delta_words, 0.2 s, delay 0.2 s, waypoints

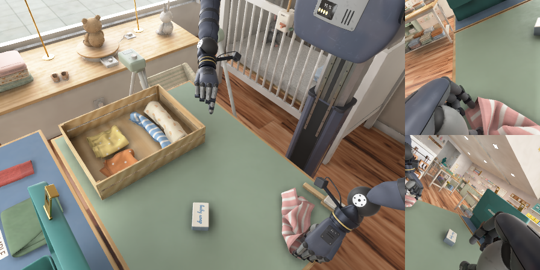R 48 611 704, 0 85 -53, 0 -53 -85, 18, tips 15 24 124, 15 70 126, 6 44 74, -10 41 66, -21 39 60. L 303 789 324, -19 97 16, 65 0 76, 20, tips 15 -23 124, 15 -71 125, 6 -44 74, -10 -40 66, -22 -39 60. Base. Camera 1604, 2 72 69, 100 -3 0

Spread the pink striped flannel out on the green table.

R left 2 close 1t500500500i501500500m500500500r500499500l500499500 L down 5 away 1 tipaway 0 close 18t501487498i501511498m500500495r500500496l501500497 B500500501
